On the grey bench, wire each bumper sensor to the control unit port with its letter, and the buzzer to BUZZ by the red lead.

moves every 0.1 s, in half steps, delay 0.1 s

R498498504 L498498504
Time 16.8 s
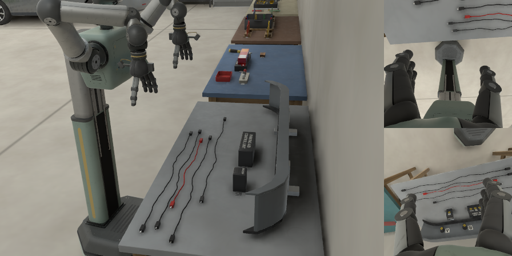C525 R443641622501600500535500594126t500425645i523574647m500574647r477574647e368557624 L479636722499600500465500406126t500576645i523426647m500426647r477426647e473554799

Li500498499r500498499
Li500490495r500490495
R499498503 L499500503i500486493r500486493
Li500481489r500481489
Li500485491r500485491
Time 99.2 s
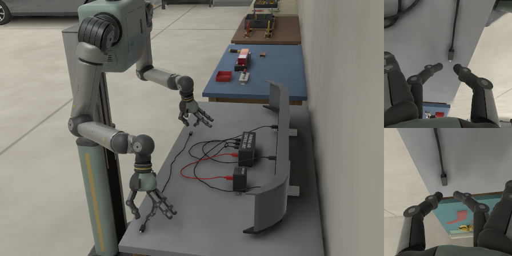C525 R446714528493594467597499477020t500480645i523602629m500518646r477601631e383662606 L486713707506597523402501521020t500520644i523400631m500482646r477399631e429660766

R492540512 L494542501514500496500
R497538508 L496540502508500499500
R495532504 L496532502
R496520502 L496520500
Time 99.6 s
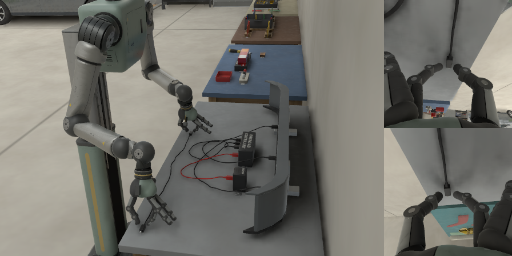C525 R445723530492594467598500478020t500480645i523602629m500518646r477601631e378660602 L485722707508594533402500521020t500520644i523400631m500482646r477399631e437660766

L496508502
L499502503
hold
hold
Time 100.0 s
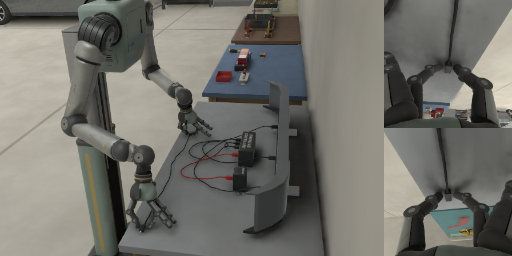C525 R445724530493594467598500478020t500481644i523602629m500518646r477601631e378660602 L485724707507594533402500521020t500520644i523400631m500482646r477399631e437660766

Rt500499501 Lt500500501
hold
hold
Rt500498501
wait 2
Rt500503500m500498500r500502498 L499498503t500496500i500498498m500503500r500498498
R498496501t500505500m500496500 Lt500495500m500504500
Rt500505500 L498498501t500494500m500505500
Rt500505500m500496501 L498498501t500495500i500497497m500505500r500498498
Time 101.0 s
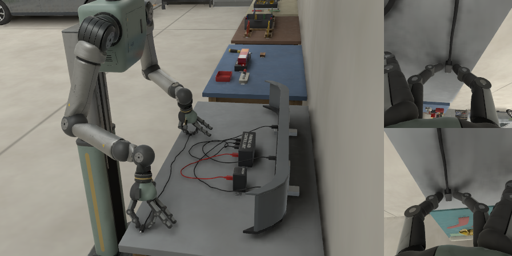C525 R445724530493594467598500478017t500482645i523602629m500516646r477600631e378660602 L485724707507594533402500521016t500517645i523400632m500484646r477399631e437660766

Rt500505500m500496501 Lt500494500m500505500
Rt500501499m500499499 Lt500486494i500498498m500521490r500499499
Rt500515493i500497503m500477488r500501499 Lt500473484i500501501m500540473r500502501
Rt500528483i500494505m500459471r500498502 L498498501t500464473i500504503m500550455r500505504
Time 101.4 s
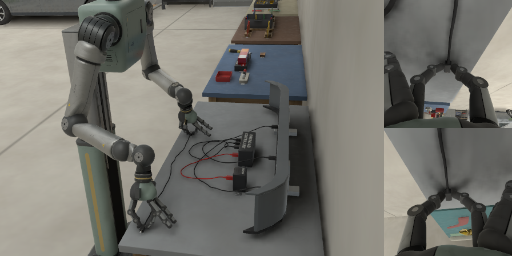C525 R445724530493594467598500478011t500486645i523602629m500514647r477600632e378660602 L485724707507594533402500521009t500514646i523401632m500487647r477400632e437660767

R499494503t500536475i500494505m500451458r500495504 L498494501t500465475i500506504m500550457r500506505
R499488503i500494505r500494505 L498488501t500465476i500506504m500551456r500504503
R496476502i500494505m500451459r500494505 L497476503497500499500t500466477i500507504r500503502
R498462501t500534477i500493505r500494504 L497464503494500501500i500507504r500503502
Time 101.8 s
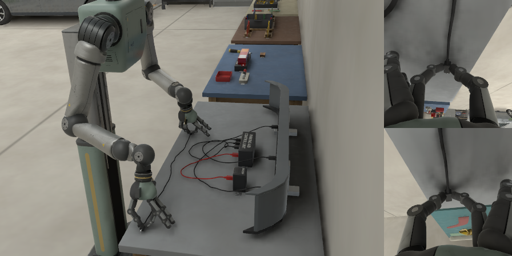C525 R445722530493594467598500478007t500488643i523596635m500513645r477595636e379661604 L485722707507594533402500521006t500511644i523408637m500487646r477408638e436660767

R499452503 L497456503490500502500i500507504r500503502
R499452503498500501500 L499454503488500503500i500507504r500503502
R496462502i500495503 L499462503490500502500i500507504
R498476501 L497474503494500501500i500507503
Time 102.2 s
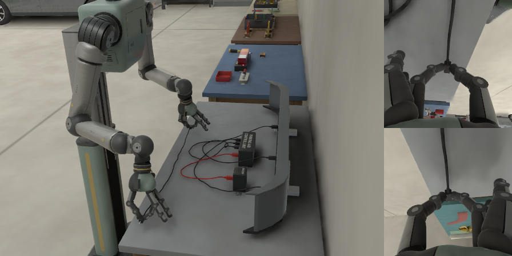C525 R445714530493594467598500478007t500489643i523590639m500513645r477586642e381662607 L485714707506596526402500521006t500511644i523416642m500487646r477411640e431660767

R498488501t500533478i500495503r500504498
hold
hold
hold
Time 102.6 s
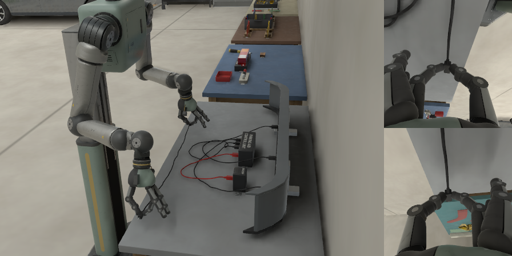C525 R445711530493594467598500478007t500488643i523585642m500513645r477587641e382662608 L484711707505597523402500521006t500511644i523422645m500487646r477413641e429660767

Ri500498501m500451458r500499500 L498498501
hold
Rr500498501
Ri500498501r500496502
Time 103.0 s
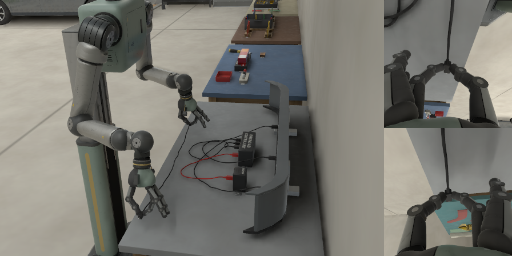C525 R445711530492594467598500478007t500488643i523583643m500513645r477587641e382662608 L484711707505597524402500521006t500511644i523423645m500487646r477413641e429660767

hold
R504494514500496500500r500496502 L505496502498506501500
R513488534499486498500r500496502 L517490503494516501500
R522484558499476498500 L528482505494524501500
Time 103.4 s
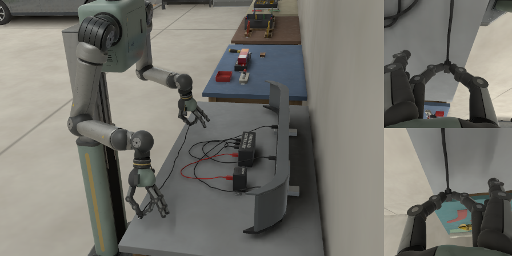C525 R445711531493594467598500479007t500488643i523581644m500513645r477583643e382662608 L485710707506597523403500523006t500511644i523423645m500487646r477413641e429660766

R529480579501468497500 L538476507500532500500
R537476593501462497500i500499500r500498501 L545472508507540497500
R540474598499460498500 L552470508513544494500
R540474598501460497500 L553470507514546492500
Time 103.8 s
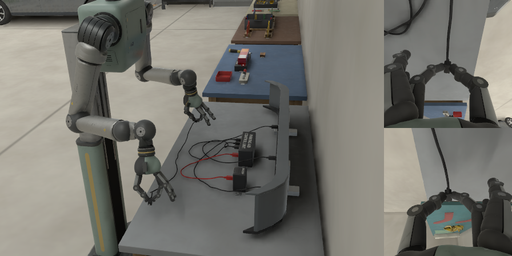C525 R453706549504594466600498506007t500488643i523580644m500513645r477580644e376661616 L495705708513597521413501549006t500511644i523423645m500487646r477413641e432661764

R539476597501460497500i500498501r500499500 L553470507510546493500
R541480598500460496500 L554470509506546495500
R541486598502460495500 L554470509505546496500
R545492596503464497500e502500495 L563472514505544496500
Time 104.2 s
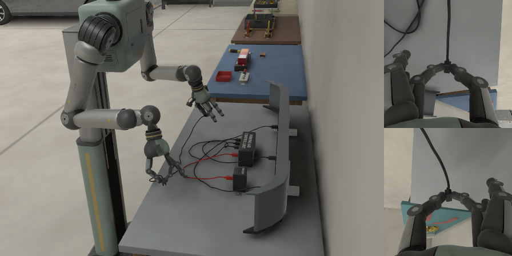C525 R462701568515594468594496533007t500488643i523579645m500513645r477578645e372659617 L506700709523595521432500573006t500511644i523423645m500487646r477413641e436661765

R549498596503466497500 L574478524503542497500
R551504595505466496500 L582486531503538497500
R551508595505468496500 L584492535503534497500
R550508594505468496500 L581496540502528499500t500467478m500551455
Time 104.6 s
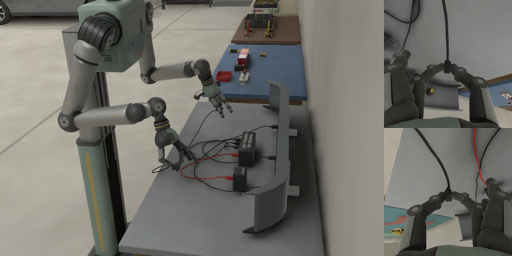C525 R473701588525594475582493557007t500488643i523578645m500513645r477579645e373659610 L523695713531594514458500591006t500511644i523423645m500487646r477413641e436663758

R550508592504468498500 L580498541502526499500
R551508595505468498500 L580498543502526499500
R550506594505468496500 L581500545502526499500
R550508594505468496500 L583500544502526499500
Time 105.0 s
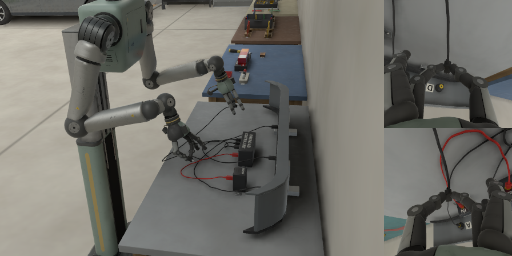C525 R485702609532593485566490574007t500488643i523578645m500513645r477579645e383661602 L541695721533594507478500598006t500511644i523423645m500487646r477413641e440666744

R550508594504468498500 L582500542502526499500
R554508592504468498500 L580500543502526499500
R560510585505468498500 L580500541502526499500
R567518575503468497500 L581508534501528497500
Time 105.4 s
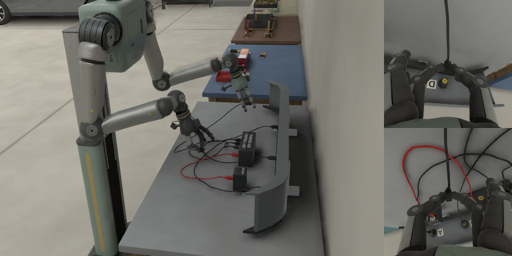C525 R498704629536593495546487588007t500488643i523578645m500513645r477579645e397664600 L560696730534594501499500600006t500511644i523423645m500487646r477413641e455664735

R576526562502468495500 L579520524500530496500
R583530539500472496500 L574528513500528496500
R584532522500478496500 L566528497498520496500m500552454
R573526507501486497500 L553522492499510498500
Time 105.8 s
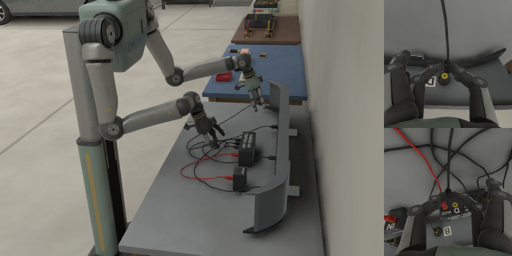C525 R517710644539592505522485596007t500488643i523578645m500513645r477579645e421663598 L580702735535593492522500597006t500511644i523423645m500487646r477413641e474656737

R555518495501494497500 L540514491
R532510492 L524506494
R510502493
hold
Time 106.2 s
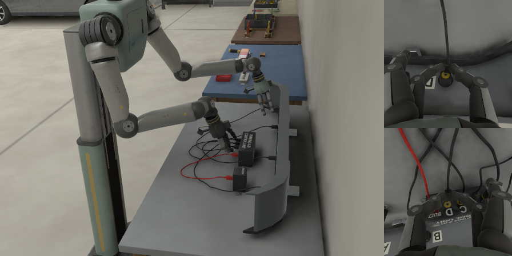C525 R528714644539592507517485597007t500488643i523578645m500513645r477579645e428661598 L588705733535593491525500597006t500511644i523423645m500487646r477413641e479653739

Rt500533479i500499500m500450457r500499500
hold
R499500498
L499498498
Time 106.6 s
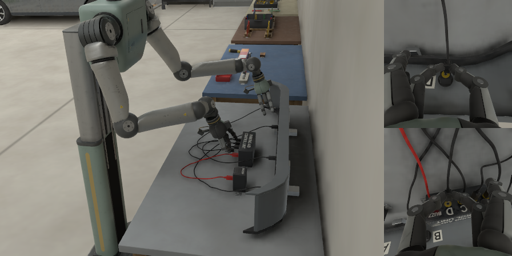C525 R528714644540591508517484597007t500488643i523577645m500513645r477578645e428661597 L588705733535593491525500597006t500511644i523423645m500487646r477413641e479653739

R498500496 L498496496
R496500495
hold
L497498497
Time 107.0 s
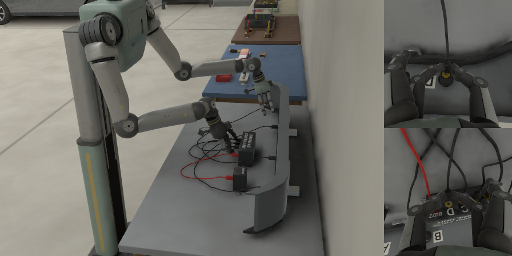C525 R528715643540591508517484597007t500488643i523577645m500512645r477577645e428661597 L588705733535593491525500597006t500511644i523423645m500487646r477413641e479653739

Rt500534477m500451459
Ri500505498r500505498
Ri500517490r500516491
Ri500522486r500522486
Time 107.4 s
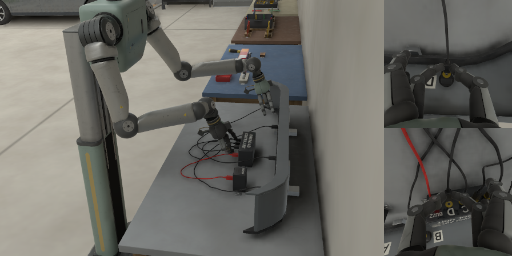C525 R528715643540591508517484597007t500489643i523578645m500513645r477579644e428661597 L588705732535593491525500597006t500511644i523423645m500487646r477413641e479653739

Ri500520486r500519487
Rr500512491
hold
hold
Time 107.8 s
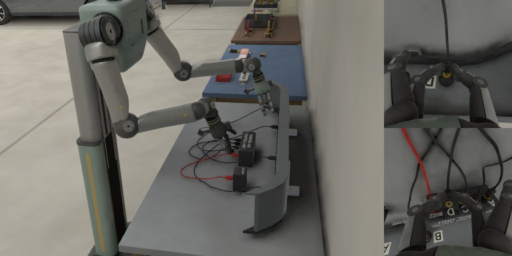C525 R528715643540591508517484597007t500489643i523602630m500513645r477601630e428661597 L588705732535593491525500597006t500511644i523423645m500487646r477413641e479653739

hold
Lt500468479m500552453
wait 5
R497496499
hold
hold
Lm500552452
hold
R502500499 L502500499
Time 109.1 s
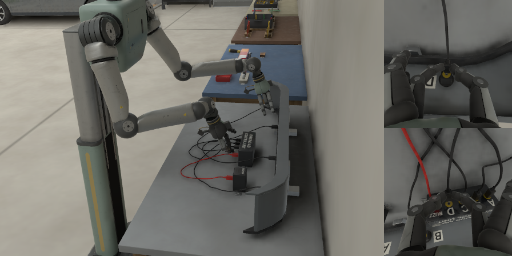C525 R528714643540591508517484597007t500489643i523603629m500513645r477603629e428661597 L588705732535593491525500597006t500511644i523423645m500487646r477413641e479653739

R508500499 L507502497
R510498498 L509502496
R509498496 L509500496
R509498496 L509498496
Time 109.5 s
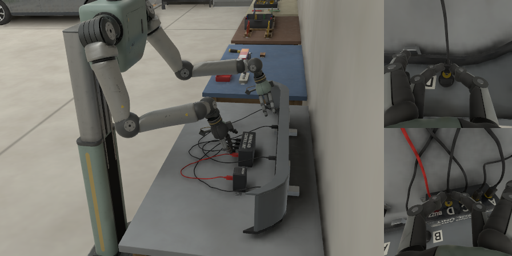C525 R530715643540592508517484597007t500489643i523603629m500513645r477603629e429661598 L590706732535593491525500597006t500511644i523423645m500487646r477413641e480652739

R509498496 L509496496
R512498497 L509498496
R514498496 L514496496499500498500
R518496496 L518496496
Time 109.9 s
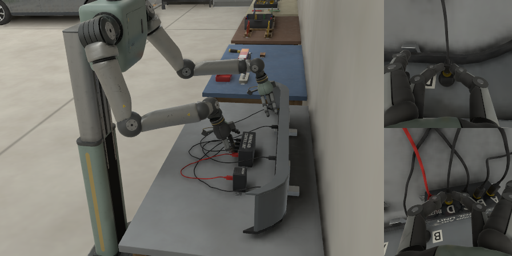C525 R532715642540592508517485597007t500489643i523603629m500513645r477603629e431660598 L592706731535593491525500597006t500511644i523423645m500487646r477413641e483651740

R522498495502500499500 L522496495
R524498494 L524496494
R524500496 L525496493
R520498496 L518498496
